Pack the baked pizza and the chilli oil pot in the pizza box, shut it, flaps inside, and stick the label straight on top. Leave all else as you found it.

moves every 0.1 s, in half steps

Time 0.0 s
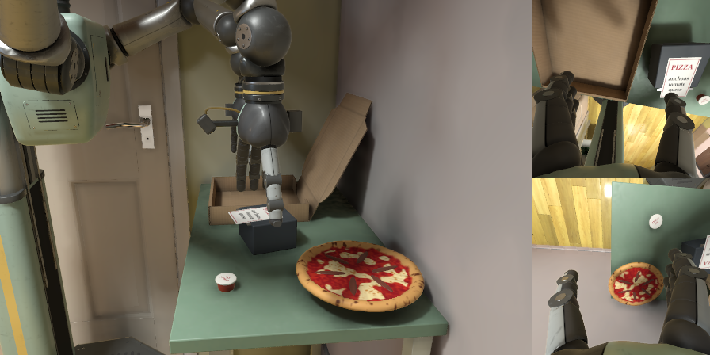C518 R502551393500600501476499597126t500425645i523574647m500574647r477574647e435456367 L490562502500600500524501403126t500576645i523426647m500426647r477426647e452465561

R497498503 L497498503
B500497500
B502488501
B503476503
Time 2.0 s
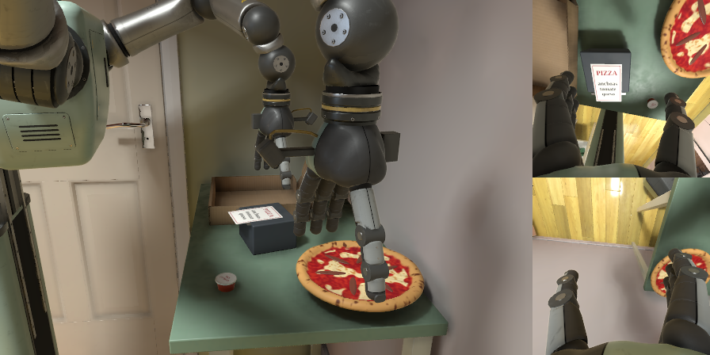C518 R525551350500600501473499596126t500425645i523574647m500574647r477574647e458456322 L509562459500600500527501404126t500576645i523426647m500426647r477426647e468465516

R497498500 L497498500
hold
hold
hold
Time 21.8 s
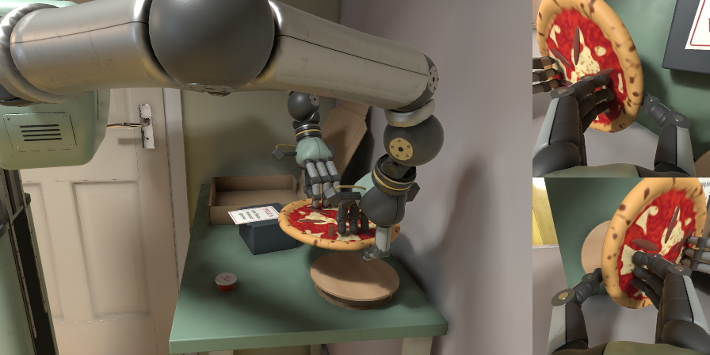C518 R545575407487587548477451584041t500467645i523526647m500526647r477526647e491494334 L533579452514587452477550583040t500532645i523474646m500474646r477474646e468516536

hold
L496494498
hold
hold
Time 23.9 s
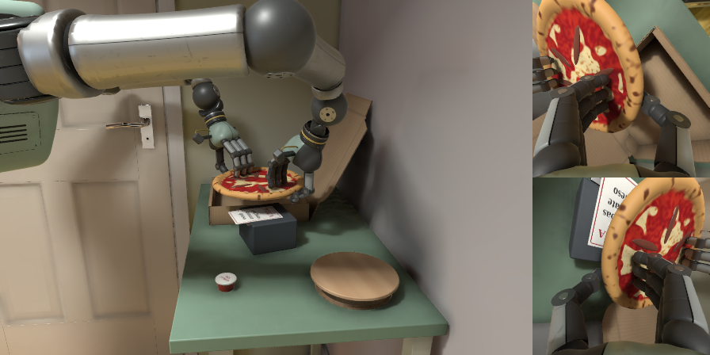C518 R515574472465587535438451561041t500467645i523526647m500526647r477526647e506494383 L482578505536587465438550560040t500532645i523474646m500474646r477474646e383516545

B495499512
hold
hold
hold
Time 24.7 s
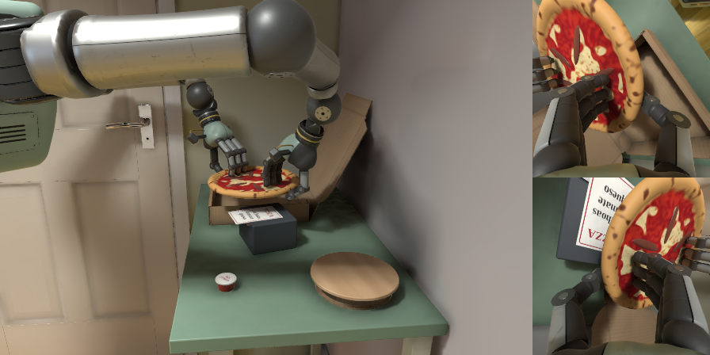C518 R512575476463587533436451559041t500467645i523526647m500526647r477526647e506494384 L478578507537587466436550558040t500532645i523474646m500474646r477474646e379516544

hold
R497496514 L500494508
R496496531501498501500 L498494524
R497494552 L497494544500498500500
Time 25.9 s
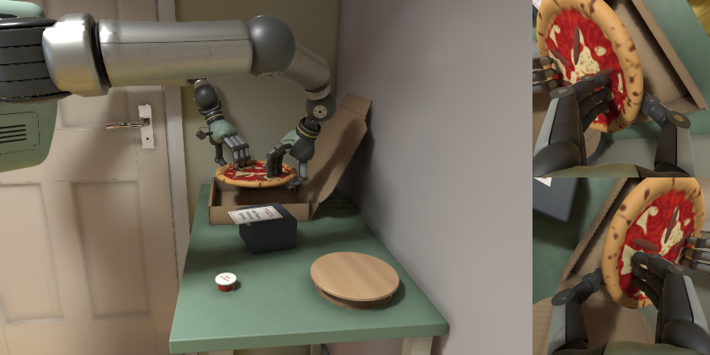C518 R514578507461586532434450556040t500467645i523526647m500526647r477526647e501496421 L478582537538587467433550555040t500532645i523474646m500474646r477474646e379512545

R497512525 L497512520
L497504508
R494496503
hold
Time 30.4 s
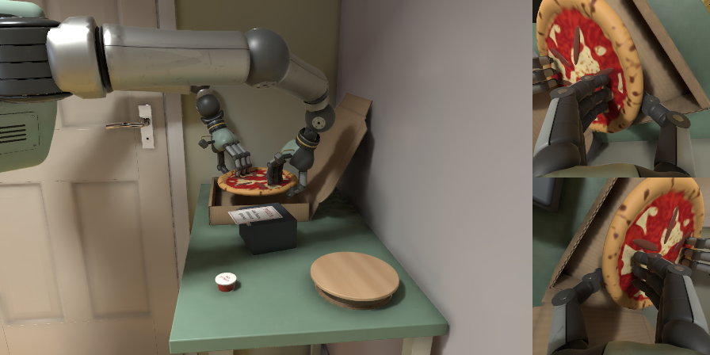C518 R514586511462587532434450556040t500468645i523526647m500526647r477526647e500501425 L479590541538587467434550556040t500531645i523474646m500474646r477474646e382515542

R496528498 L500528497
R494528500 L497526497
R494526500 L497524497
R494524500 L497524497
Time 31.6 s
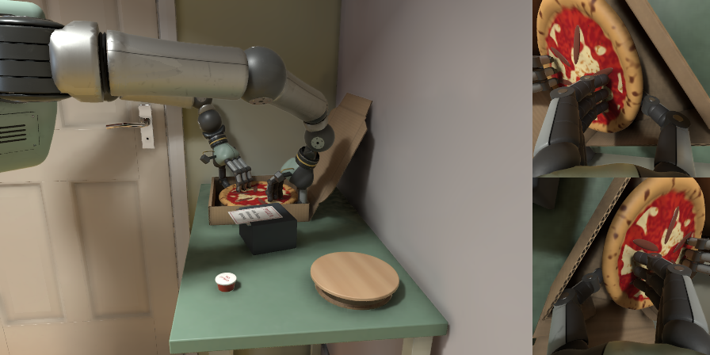C518 R515598511462587533435450557040t500468645i523526647m500526647r477526647e499508427 L480601542538587468434550557039t500530645i523474646m500474646r477474646e384520539

R494498500494500494500t500503499i500503500m500503500r500503500 L497500494504502504500t500499500
R496498501495500491500t500496500i500509500m500509500r500509500 L497502494507500507500t500501500
R496496501493500490500t500491500i500514500m500514500r500514500 L496504496508500509500i500499500m500499500r500499500
R497496500493500490500t500491500i500513500m500513500r500513500 L496504496508500512500t500501500
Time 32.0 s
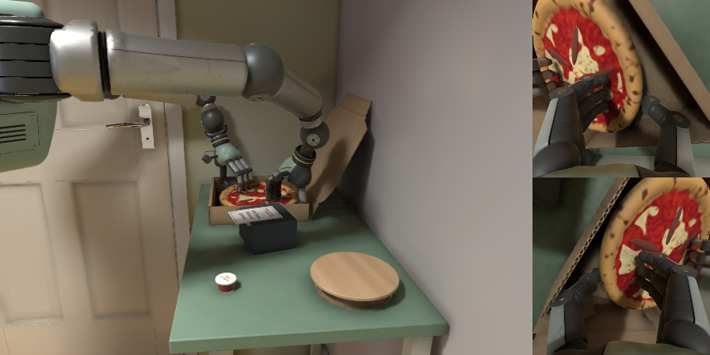C518 R514598511467590528432457559056t500461645i523535647m500535647r477535647e498507429 L480602541533590471432544559040t500531644i523473646m500473646r477473646e387518537

R496498498492500491500t500493499 L494504497508500512500t500502500i500498500m500498500r500498500
R496500498490500490500t500495499 L496502498510500510500t500505500i500497500m500497500r500497500
R497500497490500490500 L496502498510500510500t500510500i500492500m500493500r500493500
R497498497493500490500t500497500 L493502498510500510500t500516500i500489500m500489500r500489500
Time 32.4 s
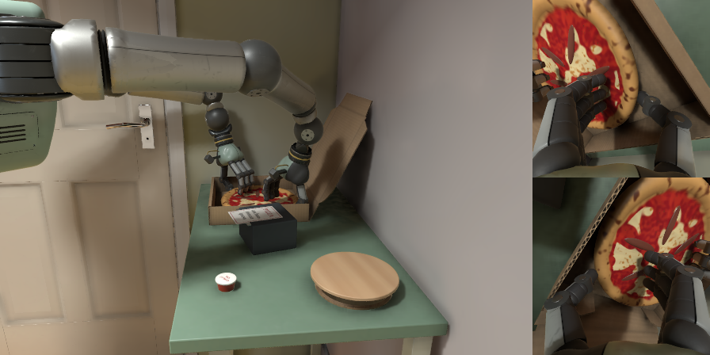C518 R514599511474594522429465561067t500456645i523541647m500541647r477541647e497505432 L480602541526594477429535562045t500532644i523469646m500469646r477469646e393516532

R496498498493500490500 L493502498508500509500t500519501i500489501m500489501r500489501
R497498500492502491500t500500501e488490525 L493504498508498509500t500519501
R497496500492502491500t500502500 L493502498507498510500t500518500i500496500
R497484500495500491500 L492490500505500509500t500516500m500498500
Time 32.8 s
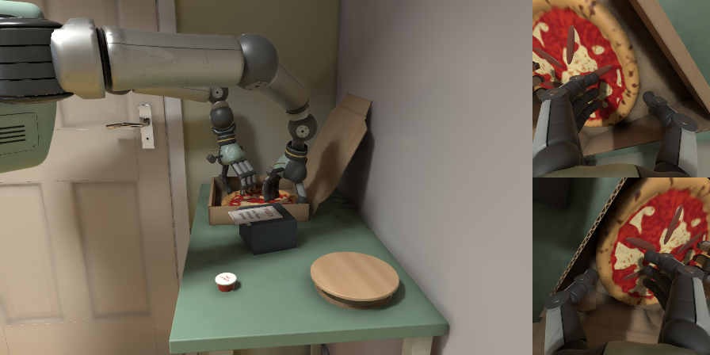C518 R515599511479596518428473563068t500455645i523541647m500541647r477541647e496502434 L480602541520596482427527563064t500542644i523460647m500460647r477460647e399514527

R497468500494500494500 L493472501504500504500t500514500
R497448500497500497500 L494448500t500502501
R496434498t500501500 L492434497t500492501
R496440496 L492440497t500490501e496462510
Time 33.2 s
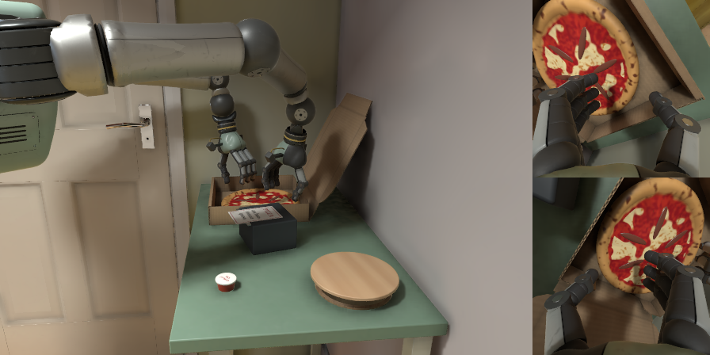C518 R515588511482597516427476563066t500457645i523541647m500541647r477541647e496496433 L480591542519597484426525563073t500550645i523459646m500459647r477460647e398509529

R497454497 L493454496e500468503
R499474499 L494474497t500495500e503482497
Le507496493
hold
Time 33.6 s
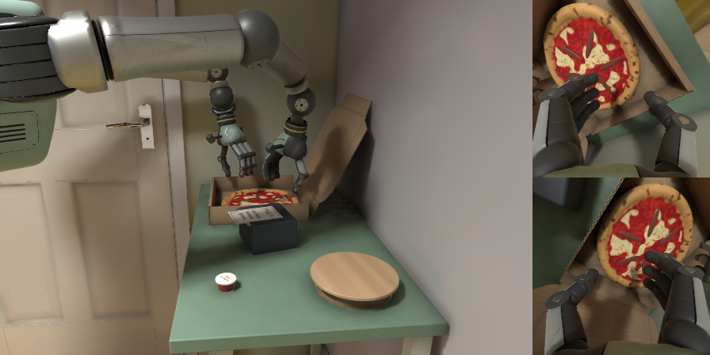C518 R515583511482597516427476563066t500457645i523541647m500541647r477541647e496492433 L480587542518597484426524563067t500544645i523459646m500459647r477460647e397504530

hold
hold
hold
R496498498 L493498498
L492498497
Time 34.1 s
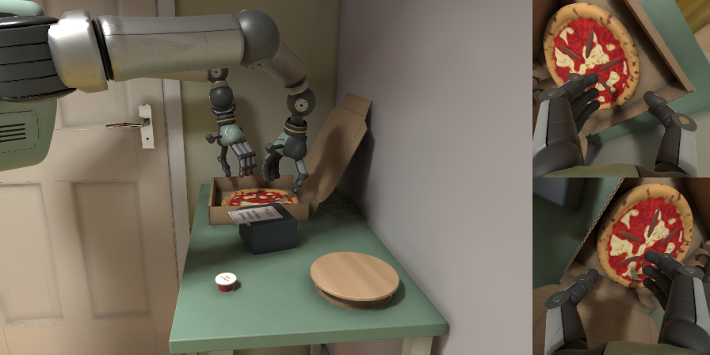C518 R515583511482597516427476563066t500457645i523541647m500541647r477541647e496492433 L480587541518597484426524563066t500543645i523459646m500459647r477460647e397504530

hold
hold
hold
R497482497t500504500i500496500m500496500r500496500 L489492486501506501500t500497500i500504500m500503500r500503500
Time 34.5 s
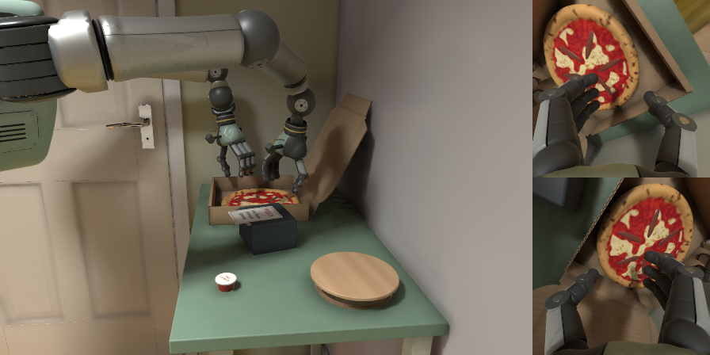C518 R515583511482597516427476563066t500457645i523541647m500541647r477541647e496492433 L479587541518597484427524564066t500543645i523459646m500459647r477460647e396504531

R496464498t500507500i500493500m500493500r500493500 L480486470504510502500t500495500i500505500m500505500r500504500e487482518
R497448500t500510500i500490500m500490500r500490500 L467478448506518503500e477466528
R496444498t500512500i500489500m500489500r500489500 L455476430508524506500i500501500m500501500r500502500e478462521
R496454498t500502500i500499500m500499500r500499500 L450480415510528507500t500489498i500506499m500506499r500506499e484458512
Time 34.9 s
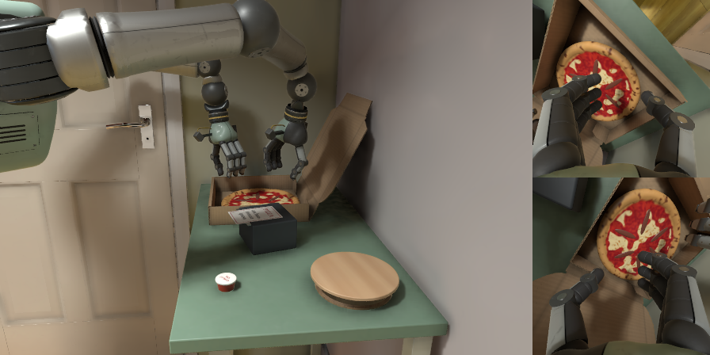C518 R515574511482597516427476563050t500465645i523532647m500532647r477532647e496488432 L474583531514598486435520573058t500539645i523463647m500463647r477463647e391498536

R497474497t500511498i500494499m500494499r500494499 L447486410511530506500t500498500i500501500m500501500r500501500e489460505
R497490497t500501500i500498500m500498500r500498500 L447492407510532507500e496462498
Rt500505500i500495500m500495500r500495500 L447498410510532507500e506466489
Rt500506500i500497500m500497500r500497500 L450506410510532507500e515478483
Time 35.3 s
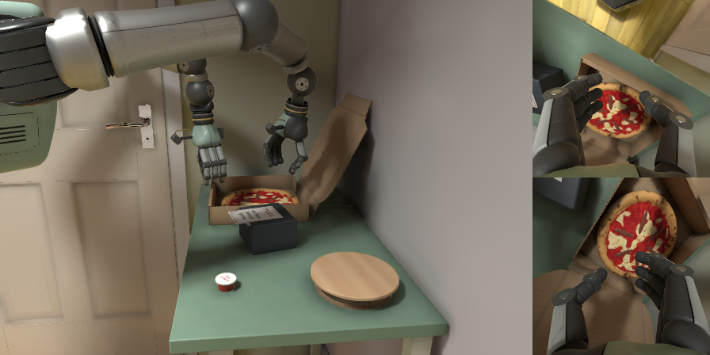C518 R515571511482597516427476563040t500470645i523528646m500528646r477528646e495486432 L461582509506600493455509589054t500536645i523465646m500464647r477464647e389489537

Rt500517495i500492498m500492498r500492498 L447514407510532507500e519492482
R497498500t500501500i500499500m500499500r500499500 L451518414508530506500e525484474
L455524424508526506500e528482468
L465522443506520506500e523496475
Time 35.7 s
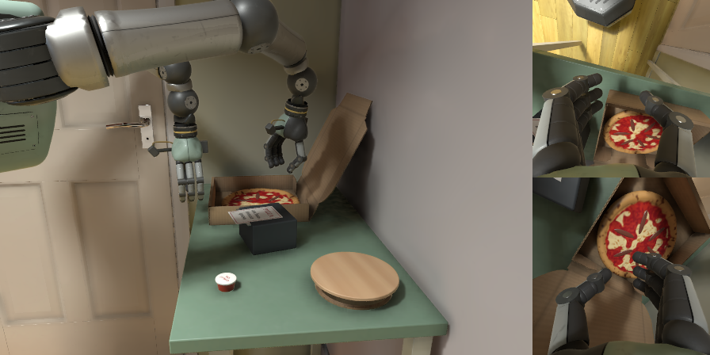C518 R515571511482597516427476563032t500475644i523525646m500525646r477525646e495486432 L451586492501600499475501597055t500537645i523465646m500464647r477464647e394485531

L478514463503512503500e514504486
Rt500498501 L489506483501506501500
hold
hold
L497498500
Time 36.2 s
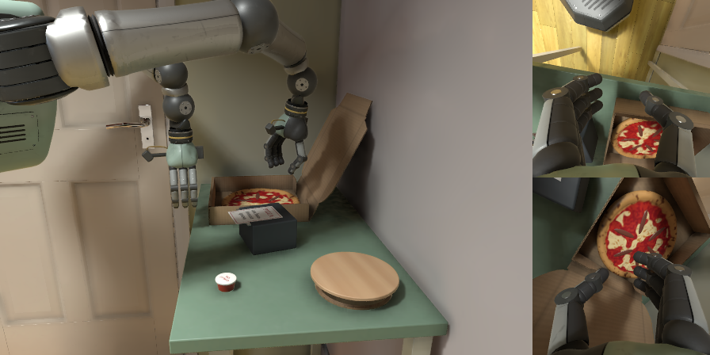C518 R515571511482597516427476563036t500472645i523526646m500526646r477526646e495486432 L450588489500600500479500598055t500537645i523465646m500464647r477464647e396485529

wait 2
L499498501
hold
L499500501
hold
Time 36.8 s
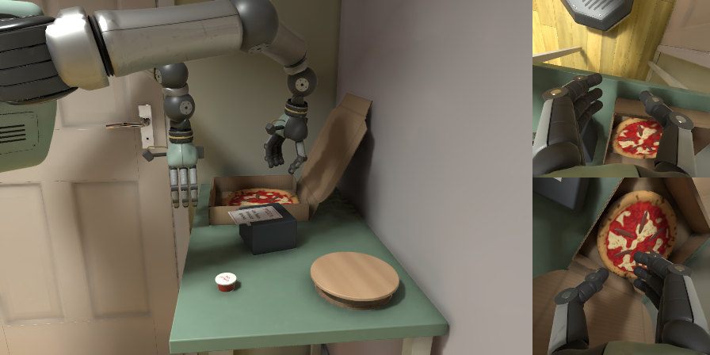C518 R515571511482597516427476563036t500472645i523526646m500526646r477526646e495486432 L450588489500600500479500598055t500537645i523465646m500464647r477464647e396485529

hold
hold
B499497496
B497490484
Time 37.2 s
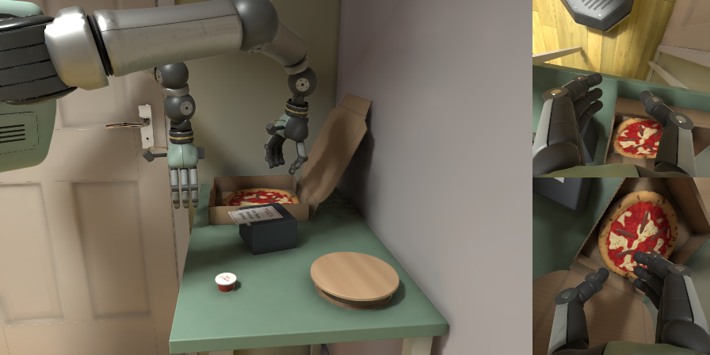C518 R516571509482597516427476564036t500472645i523526646m500526646r477526646e495486431 L451588488500600500480500598055t500537645i523465646m500464647r477464647e397486528

B494480468
B490469452
B487462441
B486458435
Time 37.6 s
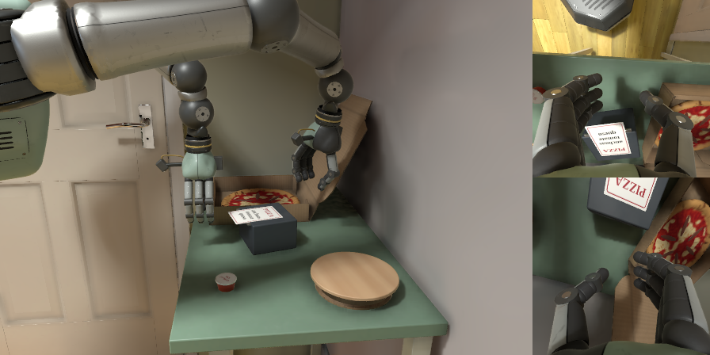C518 R535571472485597518438476574036t500472645i523526646m500526646r477526646e502486403 L467588461500600500495500600055t500537645i523465646m500464647r477464647e417486512

B486457432
B486459435
B487465443
B490472455
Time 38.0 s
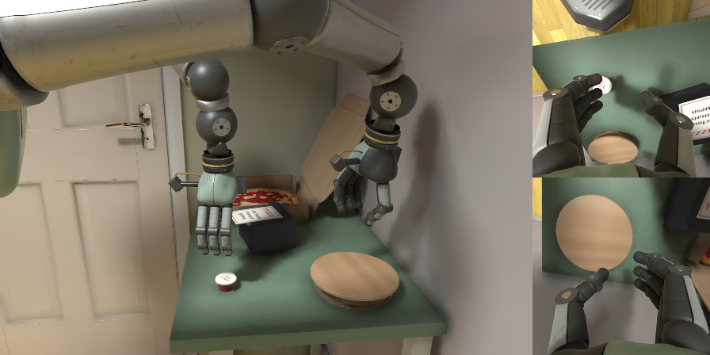C518 R549571428488597521451475584036t500472645i523526646m500526646r477526646e504486360 L480588428499600501511499599055t500537645i523465646m500464647r477464647e442485484

B494481469
B498492486
hold
hold
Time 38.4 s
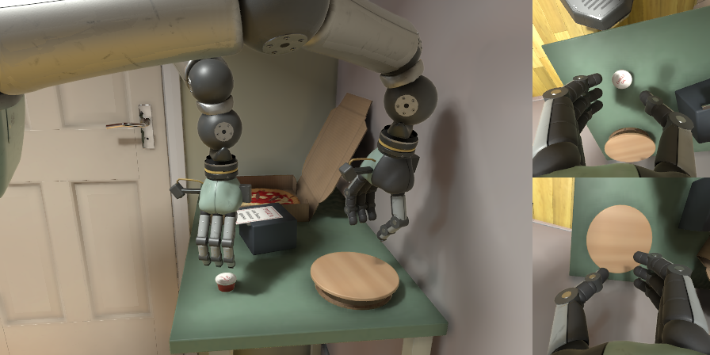C518 R551571414489597522456476586036t500472645i523526646m500526646r477526646e503486348 L483588418500600500517500599055t500537645i523465646m500464647r477464647e448486475

hold
hold
hold
hold
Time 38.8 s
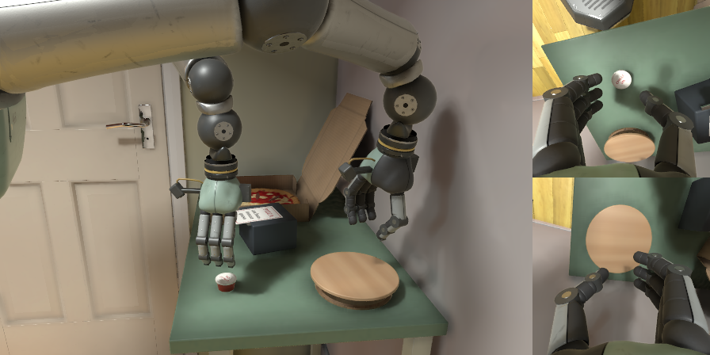C518 R551571413489597522456476586036t500472645i523526646m500526646r477526646e503486348 L483588417500600500517500599055t500537645i523465646m500464647r477464647e448486475

hold
hold
hold
L497508500
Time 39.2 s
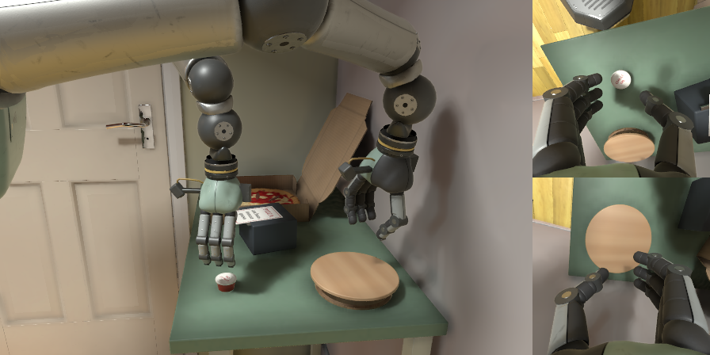C518 R551571414489597521456476586036t500472645i523526646m500526646r477526646e504486348 L483588418500600500517500599055t500537645i523465646m500464647r477464647e448486475

L499518499
L500530497
L500540497
L499544499
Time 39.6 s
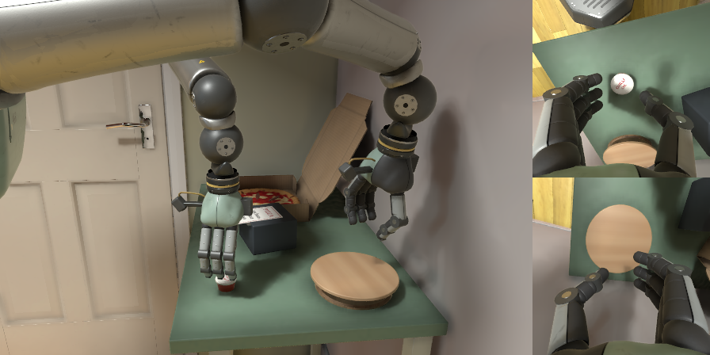C518 R551571413489597522456476586036t500472645i523526646m500526646r477526646e504486348 L484594417500600500517500599055t500537645i523465646m500464647r477464647e449490473

L497542500
L499536501
L497532503
L496524501
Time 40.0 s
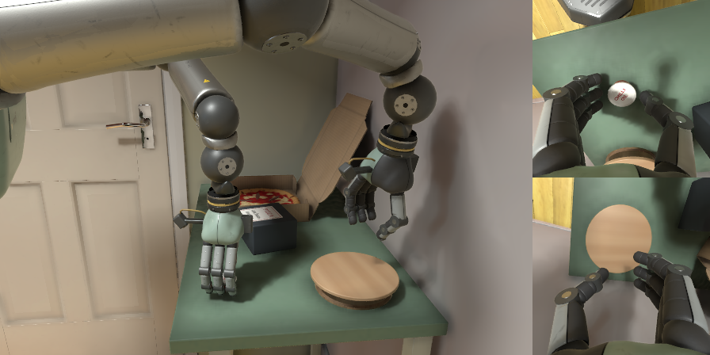C518 R551571413489597522456476586036t500472645i523526646m500526646r477526646e504486348 L483604417499600500517500599055t500537645i523465646m500464647r477464647e450496472

L497514500
L497506500
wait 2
Lt500496500i500503500m500504500r500504500
Lt500495500i500505500m500505500r500505500
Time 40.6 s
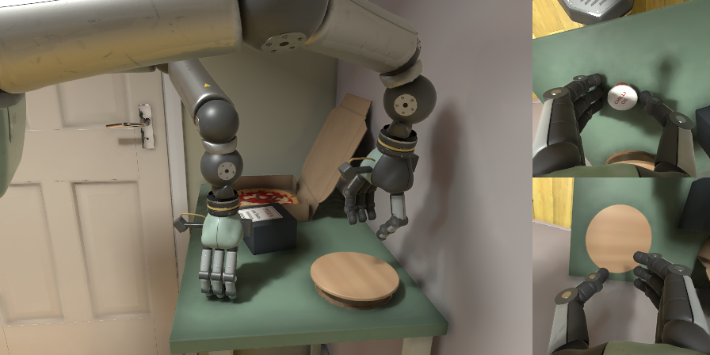C518 R551571413489597522456476586036t500472645i523526646m500526646r477526646e504486348 L483605417500600500517500599053t500536645i523466646m500465647r477465647e450497472

hold
Lt500494500i500505500m500505500r500505500
Lt500494500i500505500m500505500r500505500
Li500505500m500505500r500505500
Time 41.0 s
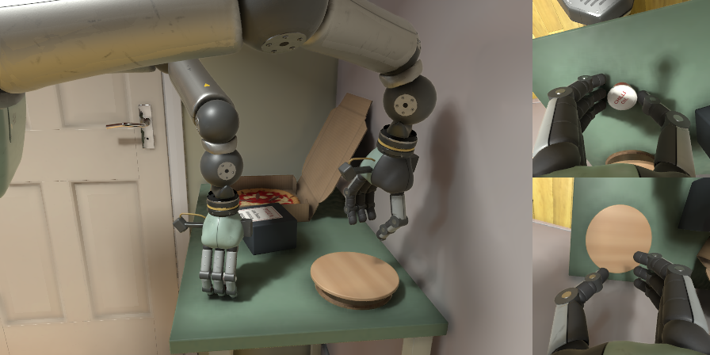C518 R551571413489597522456476586036t500472645i523526646m500526646r477526646e504486348 L483605417500600500517500599044t500532645i523471647m500470647r477471647e450497472

Lt500494500i500505500m500505500r500505500
Lt500494500i500505500m500505500r500505500
Lt500494499i500505500m500505500r500505500
Lt500494499i500505500m500505500r500505500
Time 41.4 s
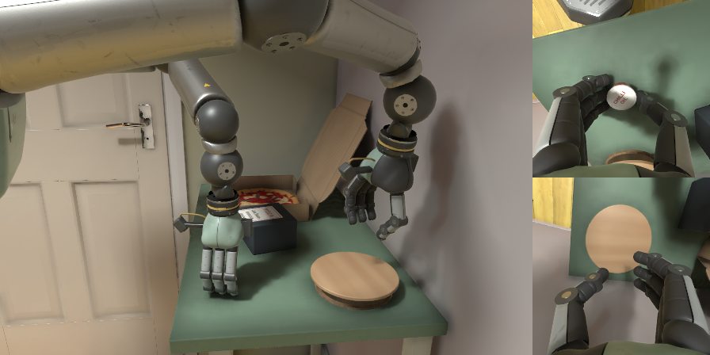C518 R551571414489597522456476586036t500472645i523526646m500526646r477526646e504486348 L483605417500600501517499599034t500528645i523477647m500476647r477476647e450497472

Lt500494499i500505500m500505500r500505500
Lt500499500i500505500m500501500r500505500
Li500505500r500505500
Li500505500r500505500
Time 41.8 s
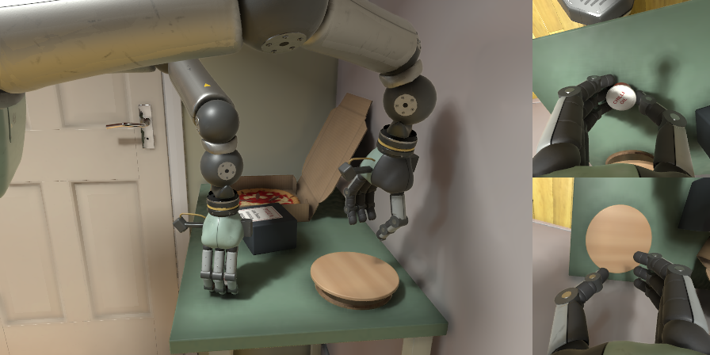C518 R551571413489597522456476586036t500472645i523526646m500526646r477526646e504486348 L483605417500600500517500599032t500526645i523482647m500476647r477481647e450497472

Li500505500r500505500
Li500505500r500505500
Li500505500r500505500
Li500505500r500506500
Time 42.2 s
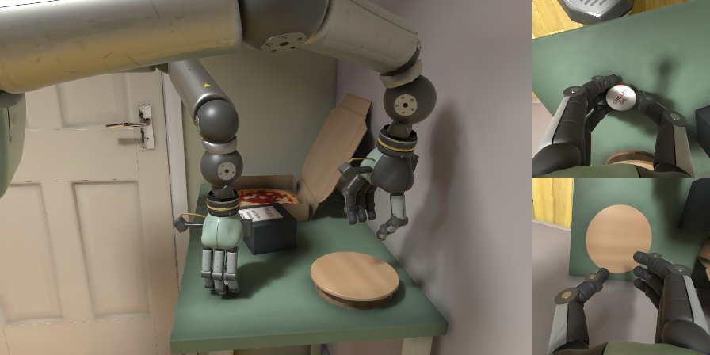C518 R551571413489597522456476586036t500472645i523526646m500526646r477526646e504486348 L483605417500600500517500599032t500526645i523488647m500476647r477487647e450497472

Li500505500r500506500
Li500505500r500506500
Li500505500r500506500
Li500503500r500503500
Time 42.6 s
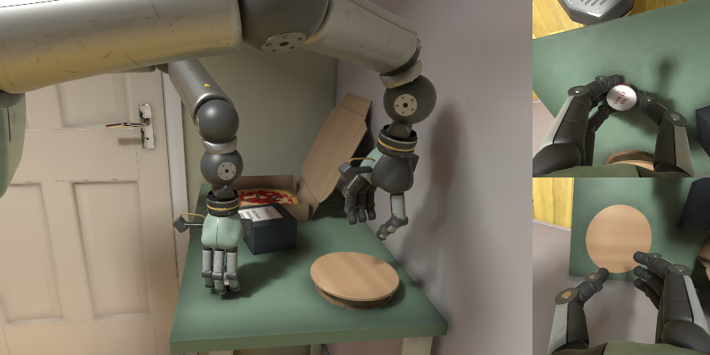C518 R551571413489597522456476586036t500472645i523526646m500526646r477526646e504486348 L483605417500600500517500599033t500527645i523491647m500476647r477493647e450497472

Lt500495499i500502499m500503499r500500499
Lt500492498i500503498m500504499r500502498
hold
L497502500m500504499r500503499
L496502498i500503499m500505499
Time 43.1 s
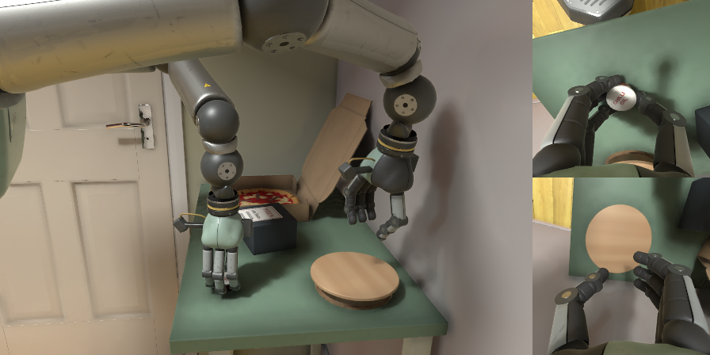C518 R551571414489597522456476586036t500472645i523526646m500526646r477526646e504486348 L483605417500600500517500599031t500526645i523492646m500477647r477493646e450497472

hold
L494502497
hold
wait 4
L496492498
